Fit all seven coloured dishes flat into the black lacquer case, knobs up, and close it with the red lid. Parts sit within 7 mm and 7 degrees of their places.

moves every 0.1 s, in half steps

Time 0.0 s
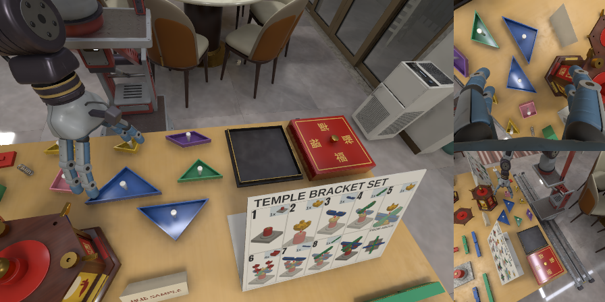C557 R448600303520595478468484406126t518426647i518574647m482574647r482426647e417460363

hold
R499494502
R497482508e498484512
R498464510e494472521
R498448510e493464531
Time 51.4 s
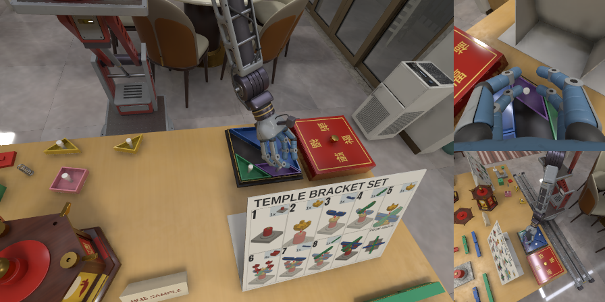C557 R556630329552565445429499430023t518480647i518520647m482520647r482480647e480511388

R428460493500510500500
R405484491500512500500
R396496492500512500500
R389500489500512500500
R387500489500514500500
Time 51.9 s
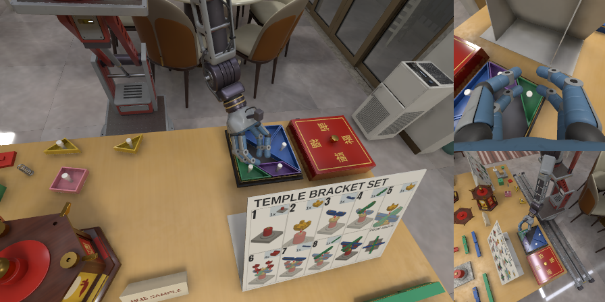C557 R531626327547565441422499437023t518480647i518519647m482520647r482480647e474498383

R387500489502514501500
R388500491502514501500
R387502489499516502500
R388502491499516502500
R389502489500516500500
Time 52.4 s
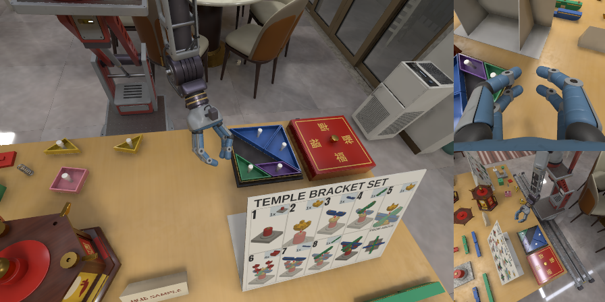C557 R502627324539566436415499447023t518480647i518519647m482520647r482480647e466492376

R389500489500516500500
R389500489500516500500
R389500489502516501500
R387502489502516501500
R387502489500516500500
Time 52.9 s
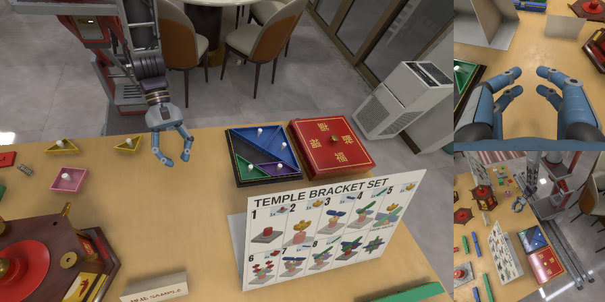C557 R477627322531566432409500458023t518480647i518519647m482520647r482480647e456490366

R386500491500516500500
R388500491500514500500
R389500489500514500500
R389502489500516500500
R388500491500516500500
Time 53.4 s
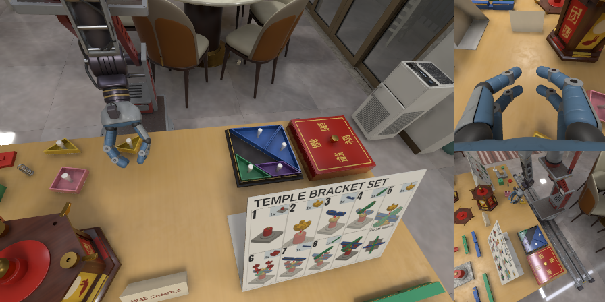C557 R445627319521566428404500472023t518480647i518519647m482520647r482480647e441491354

R388500491500514500500
R387500489500514500500
R387502489500514500500
R389502489500514500500
R391506490500512500500
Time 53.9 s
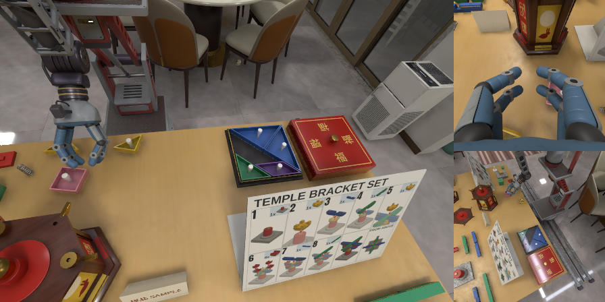C557 R417627317513566426401500483023t518480647i518519647m482520647r482480647e418493342

R397518490500512500500
R407532492502510501500
R430540494500508500500
R453536496500506500500
R475524499
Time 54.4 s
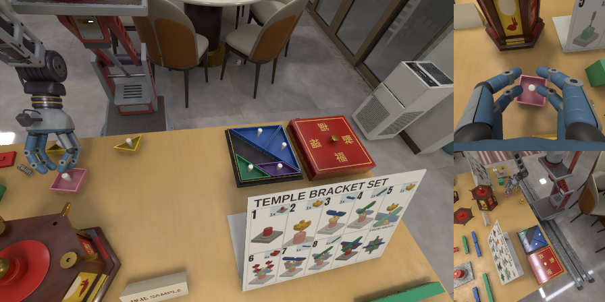C557 R398635315508567426400501490023t518480647i518519647m482520647r482480647e397501335

hold
hold
R503500499
hold
hold
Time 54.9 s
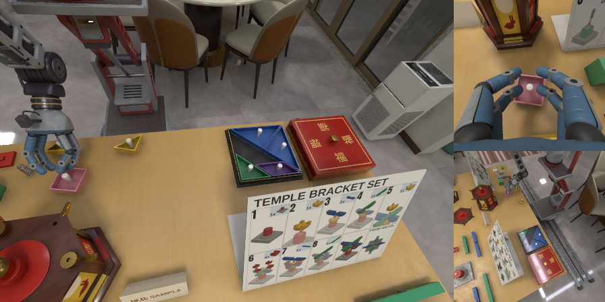C557 R398635315508567426400500490023t518480647i518519647m482520647r482480647e396503335

R500512494
R502524490
R502534488
R502536490
R501532492
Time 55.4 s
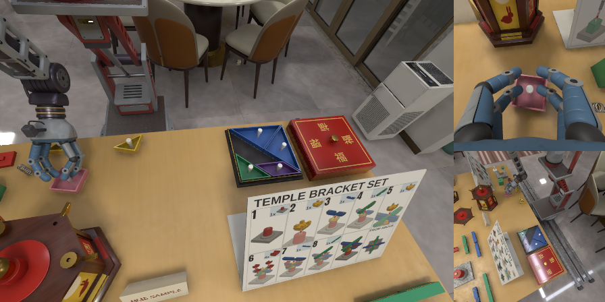C557 R398642313508567426400500490023t518480647i518519647m482520647r482480647e396508333

R501528496
R501520498
R501514498
hold
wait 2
Rt500503500i500497500m500497500r500503500
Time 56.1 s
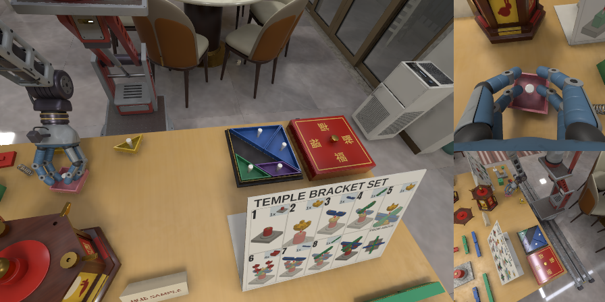C557 R398645312508567426400500490023t518480647i518519647m482520647r482480647e396513333

Rt500505500i500495500m500495500r500505500
Rt500505500i500495500
Rt500505500i500495500m500495500r500505500
Rt500505500i500495500m500495500r500505500
Rt500505500i500495500m500495500r500505500
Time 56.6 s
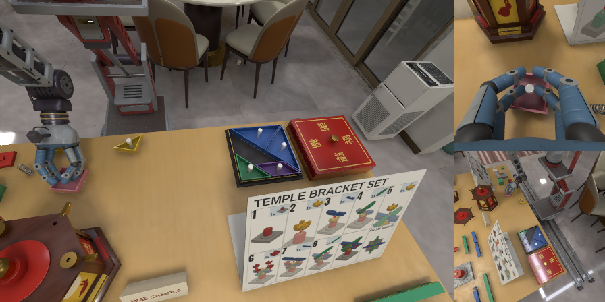C557 R398645312508567426400500490008t518488647i518512647m482514647r482487647e396513333

Rt500505500i500495500m500500499r500501500
Rt500505500i500495500m500500499
Rt500505500i500495500r500500499
Rt500501499i500498499m500497499r500504499
Rt500503498i500494497m500492498r500509497
hold
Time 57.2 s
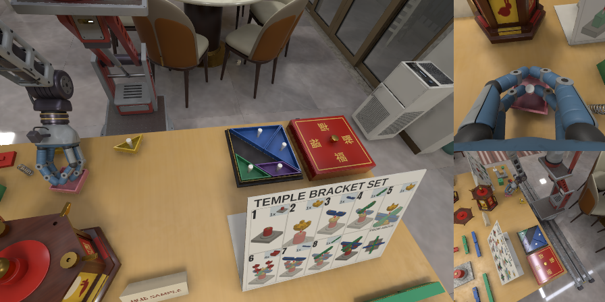C557 R398645312508567426400500490000t518493646i518507646m482514647r482488647e396513333

Rt500504498i500494497m500492497r500508497
Rt500502499i500496498m500494498r500506498
hold
hold
R500490500
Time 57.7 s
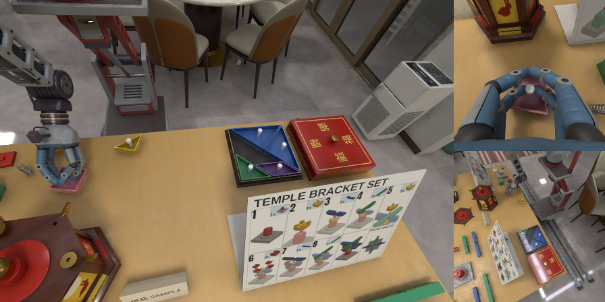C557 R398646312508567426400500490000t518493646i518506646m482513647r482489647e396513333

R500478500
R500462500
R502450501
R509438503500498500500
R521434506500496500500
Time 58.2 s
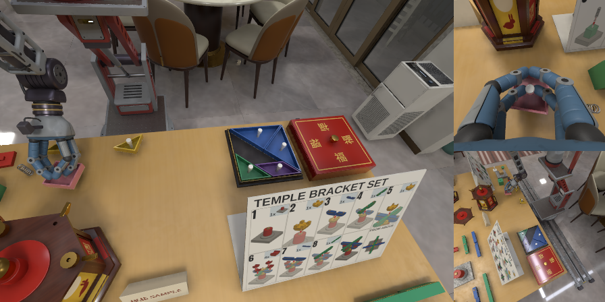C557 R399636313508567426401500490000t518493646i518506646m482513647r482489647e397502335

R537442509500492500500
R551456512500488500500
R567474516500486500500
R580488519500484500500
R596496522500482500500
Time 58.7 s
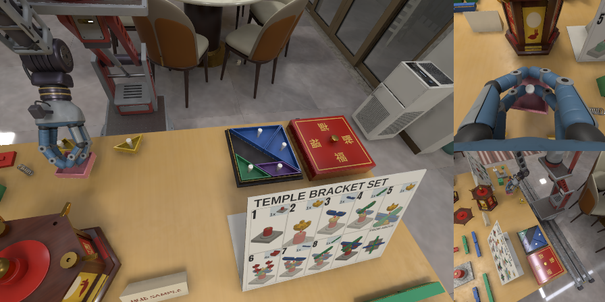C557 R413626316515567427402500480000t518493646i518506646m482513647r482489647e409492340

R604498525500478500500
R609498527500476500500
R609500527500476500500
R609500527500476500500
R609500527500474500500
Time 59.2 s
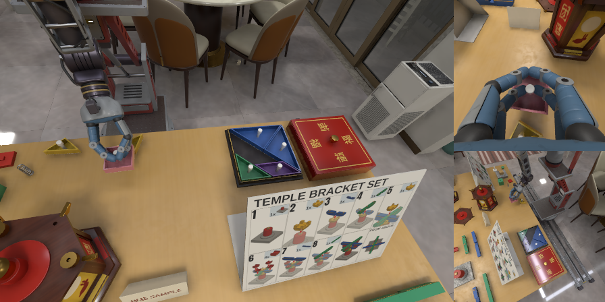C557 R440626322529567431408500461000t518493646i518506646m482513647r482489647e431491348

R609498527500472500500
R609500527500472500500
R609500527500474500500
R609500527500474500500i500497499
R609498527501474498500
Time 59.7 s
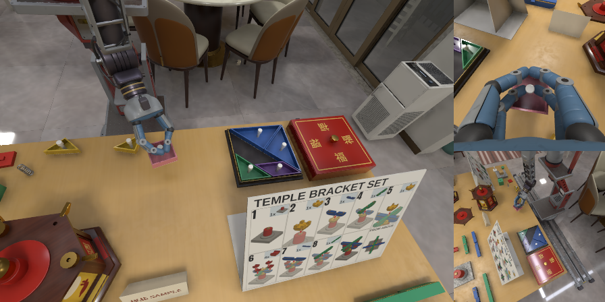C557 R469626329543567439419499441000t518493646i518506646m482513647r482489646e448490359

R607498526501472498500
R609498527500472500500
R610498525500474500500
R609498527500474500500
R607500526500474500500
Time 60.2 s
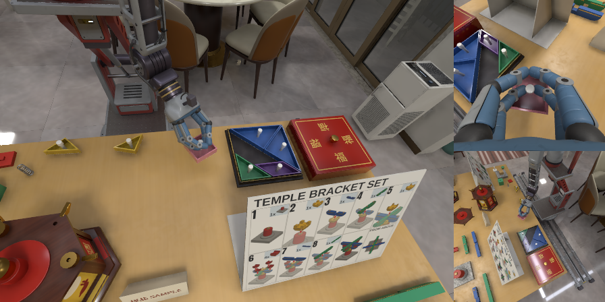C557 R497626336556567451434500425000t518493646i518507646m482513647r482489646e459489370

R609500527500476500500
R609500527501478498500
R604498525501478498500
R596500522500480500500
R582504519500484500500
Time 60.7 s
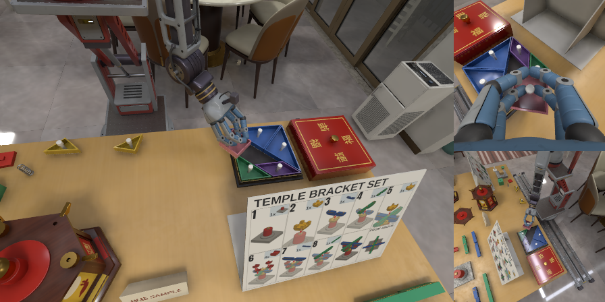C557 R523626342565566463450500413000t518493646i518507646m482513647r482489646e467491378

R570512519500486500500
R551526512500490500500
R539538510500494500500
R521546506
R509540503500498500500
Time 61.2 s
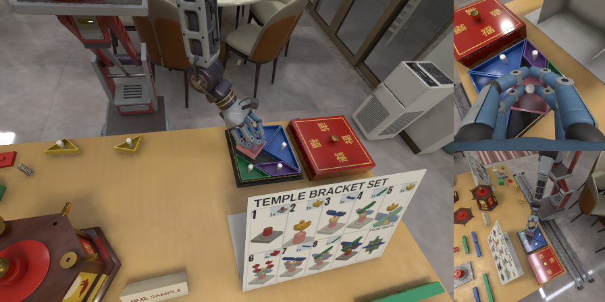C557 R536632346567566468457500410000t518493646i518507646m482513647r482489646e473500381

R502524501
R500510500
hold
hold
hold
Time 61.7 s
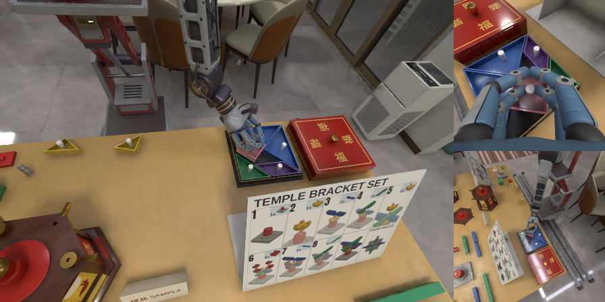C557 R537636346567567468457500410000t518493646i518507646m482513647r482489646e473503380

R500502500
R500506500
R500510500500502500500
R500510500
R500512500
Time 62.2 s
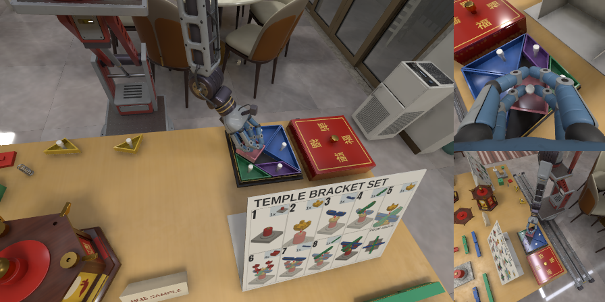C557 R537638346567566467457500410000t518493646i518507646m482513647r482489646e474505380

R500512500
R500512500
R500510500
R500510500
R500512500
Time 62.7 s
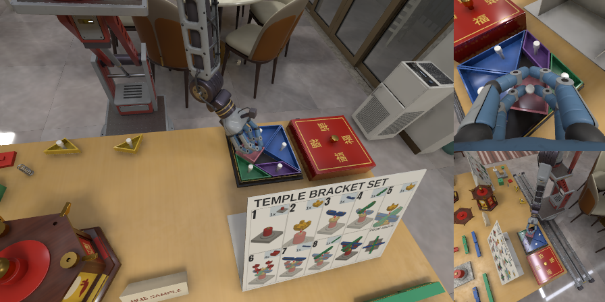C557 R537641346567566467457500410000t518493646i518507646m482513647r482489646e474508380

R500512500
R500512500
R500508500
R500508500
R500506500
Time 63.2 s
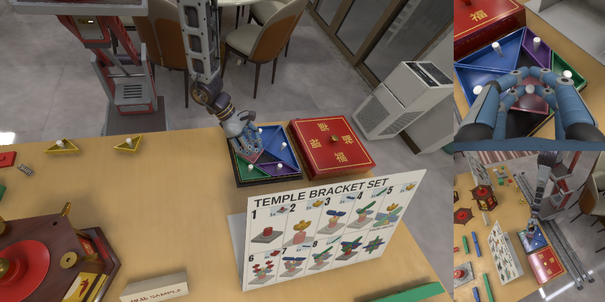C557 R537644346567566467457500410000t518493646i518507646m482513647r482489646e475510380

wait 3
Rt500501500i500498499m500496499r500504499
Rt500495500i500504500m500500499r500499499
Rt500489501i500510501m500505500r500493500
Rt500488500i500512500m500507500r500492500
Rr500492500
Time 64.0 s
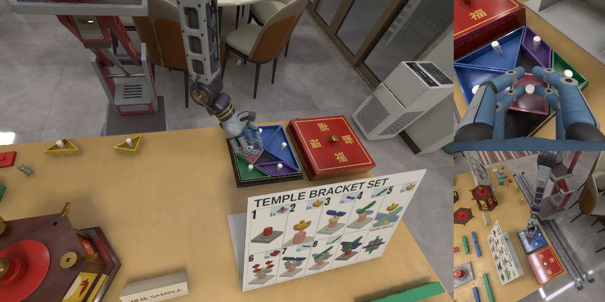C557 R537644346567566467457500410014t518484647i518514646m482516646r482484646e475511380

Ri500505500r500496500
Rt500499500m500501500
hold
R498488499
R498464499
R494438500
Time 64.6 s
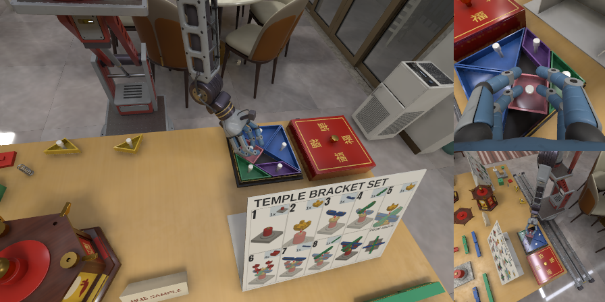C557 R536641346567566467457500410022t518480646i518519646m482520647r482481646e474508380

R483424500
R461430501502502501500
R437450498502504501500
R411474498500504500500
R394490498500504500500
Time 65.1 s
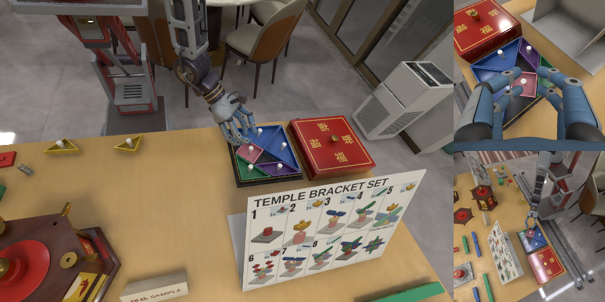C557 R525627346566567466455500411022t518480646i518519646m482520647r482481646e468492378

R386498497500506500500
R384502496500506500500
R384502496500506500500
R384500496500506500500
R386500499500506500500
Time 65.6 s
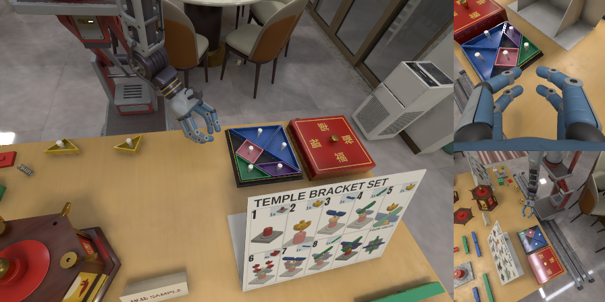C557 R496627345565567463451500413022t518480646i518519646m482520647r482481646e457490367

R384500498500506500500
R384500498500506500500
R384502496500506500500
R386502497502506501500
R384502496502506501500
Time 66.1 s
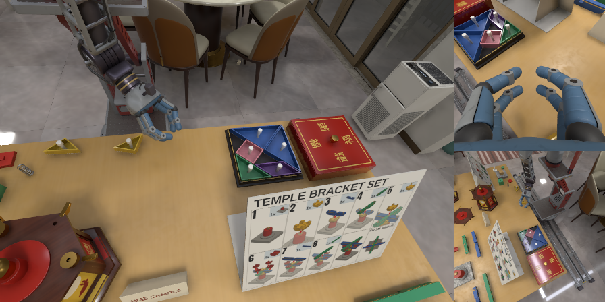C557 R469627344563567460446500416022t518480646i518519646m482520647r482481646e438492351

R384500496500506500500
R384500496500506500500
R384500498500506500500
R384502498500506500500
R384502496500506500500
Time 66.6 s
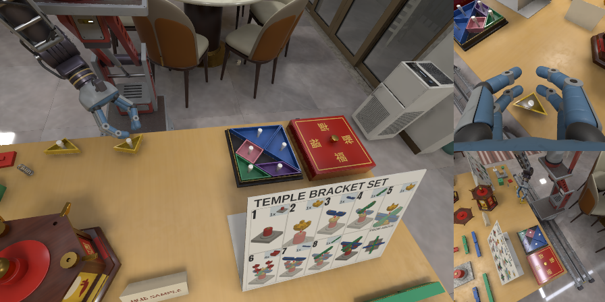C557 R437627344560567457442500419022t518480646i518519646m482520647r482481646e405496338

R384500496
R384500498499504502500
R384500498499506502500
R384502496502506501500
R382502496502506501500
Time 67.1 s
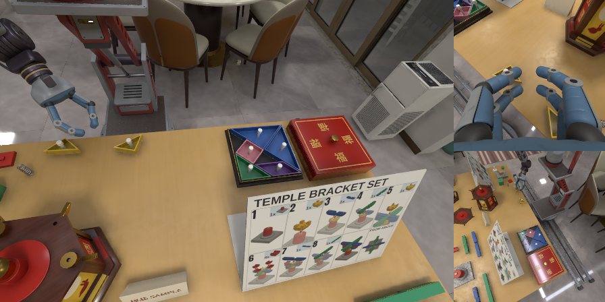C557 R408627343558567454438500422022t518480646i518519646m482520647r482481646e364496339

R389510496
R397524497500504500500
R414536496500504500500
R437540498
R464532500
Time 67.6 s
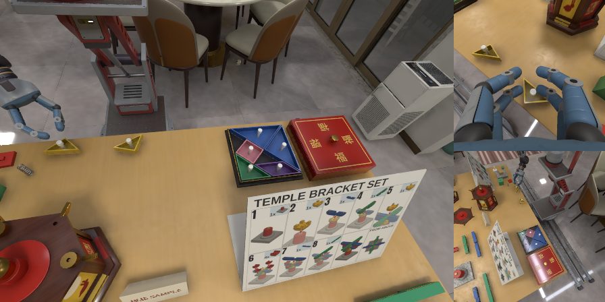C557 R384633343557567452435500424022t518480646i518519646m482520647r482481646e335500349

R484518498
hold
R500500500
hold
R502500501
